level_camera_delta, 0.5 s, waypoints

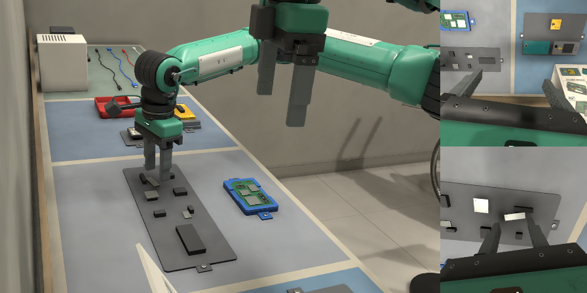R -96 434 849, 1 100 0, -61 1 79, 48. L 89 172 554, 0 100 0, 21 0 -98, 110. Camera 469, 3 40 92, 100 -8 0

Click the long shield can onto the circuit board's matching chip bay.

R496504501500505501500 L500500500
